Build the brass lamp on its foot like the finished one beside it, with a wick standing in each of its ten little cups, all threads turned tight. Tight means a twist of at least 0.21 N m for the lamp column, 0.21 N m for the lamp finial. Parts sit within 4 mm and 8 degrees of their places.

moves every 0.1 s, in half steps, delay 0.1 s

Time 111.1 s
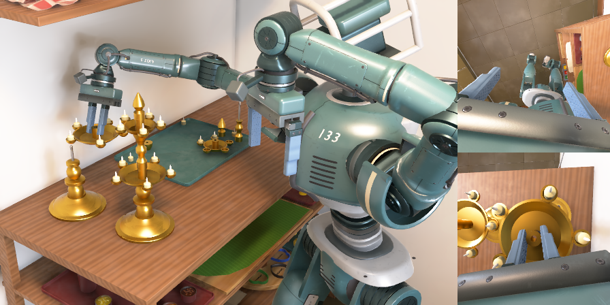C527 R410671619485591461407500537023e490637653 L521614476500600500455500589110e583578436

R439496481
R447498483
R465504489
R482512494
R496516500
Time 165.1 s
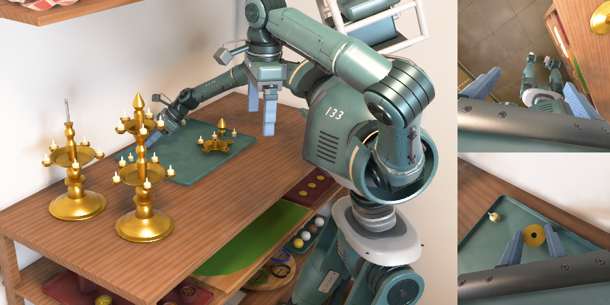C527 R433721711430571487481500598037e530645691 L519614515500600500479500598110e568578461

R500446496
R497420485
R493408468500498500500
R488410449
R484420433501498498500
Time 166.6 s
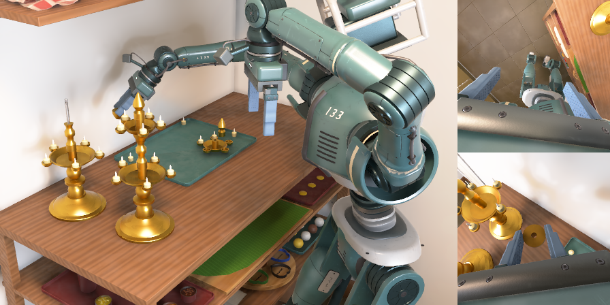C527 R418668656432571482474500597037e527629690 L519614515500600500479500598110e568578461

R476440410500496500500
R476440410
R476440410500496500500
R475440412e452460451
R475440412499498502500e452458447
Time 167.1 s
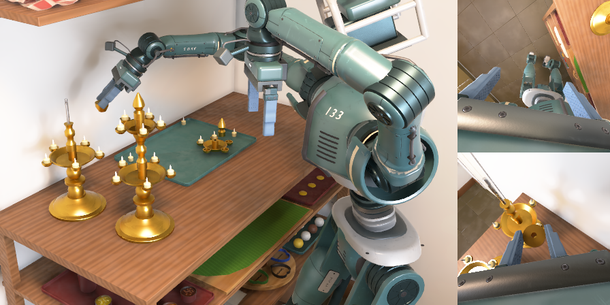C527 R411652632433571480471500596037e513621679 L519614515500600500479500598110e568578461

R476440410499496502500
R476440410
R478446418500498500500
R483456434500498500500
R488468456
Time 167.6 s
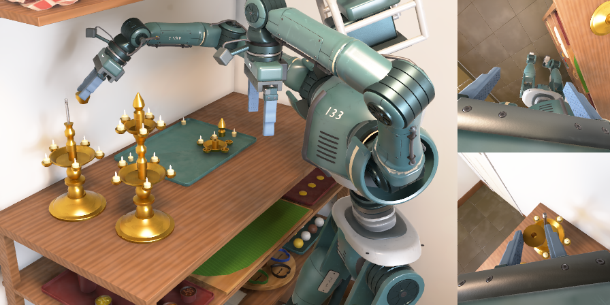C527 R405639611433571478469500595037e504614666 L519614515500600500479500598110e568578461

R494484478
R499494495
hold
hold
hold
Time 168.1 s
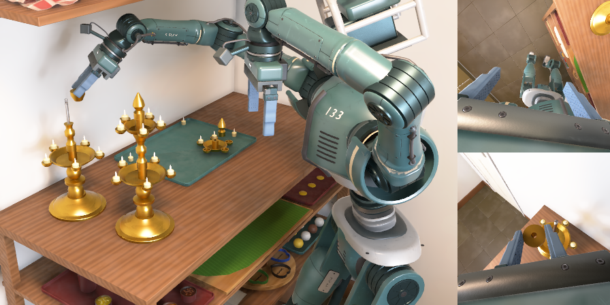C527 R404636607433571478469500595037e501612661 L519614515500600500479500598110e568578461

hold
hold
hold
R500500500
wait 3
R485500514
R468500528
R456500537
R456500537
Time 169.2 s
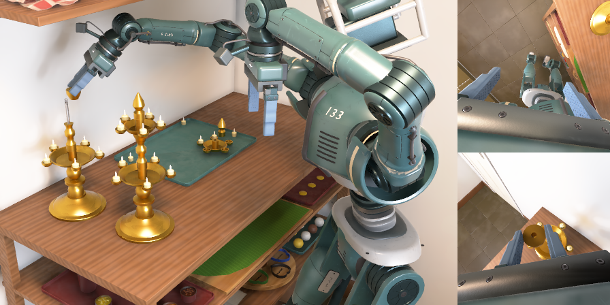C527 R398636612433571478469500595037e499613659 L519614515500600500479500598110e568578461

R470506524
R486512513
R495518504
R498518503
hold
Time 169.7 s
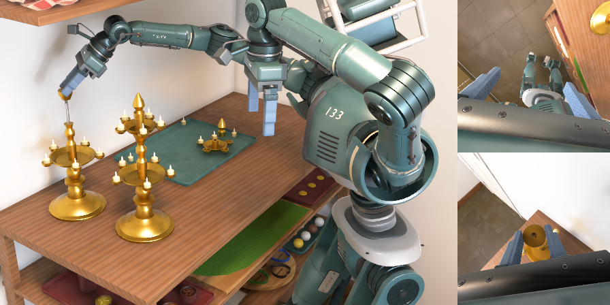C527 R394639615433571478469500595037e498615657 L519614515500600500479500598110e568578461

hold
hold
hold
R501522498
R501548498
R499566502
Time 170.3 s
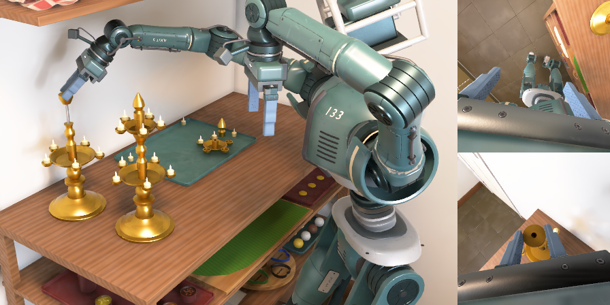C527 R394645615433571478469500595037e498618658 L519614515500600500479500598110e568578461

R502564501
R502548501
R500528500
R500512500
R500506500500500500512
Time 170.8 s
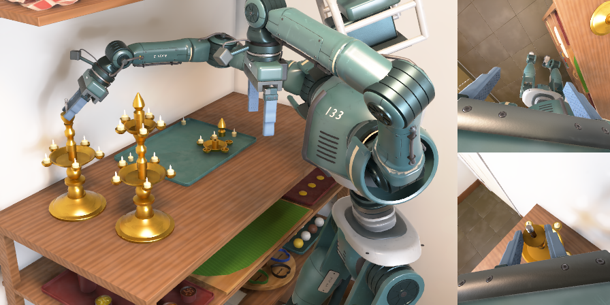C527 R394656615433571478469500595037e498622660 L519614515500600500479500598110e568578461

hold
hold
hold
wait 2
R519490507
R540478514e528482539
